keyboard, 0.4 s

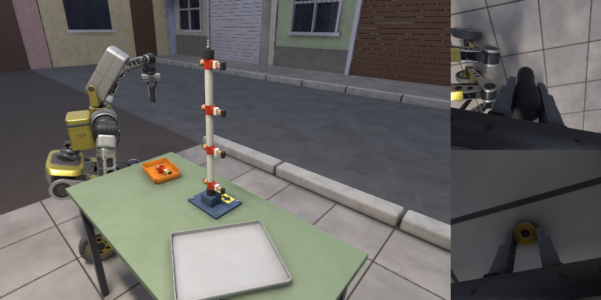R -425 1197 1099, 5 100 -6, -74 0 -67, 30. L -457 389 1725, 0 100 0, 93 0 37, 31. Base. Camera 1224, 0 41 91, 100 -1 0

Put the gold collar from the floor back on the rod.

R> a11 r3 w26 i3 j3 x6 L> x10
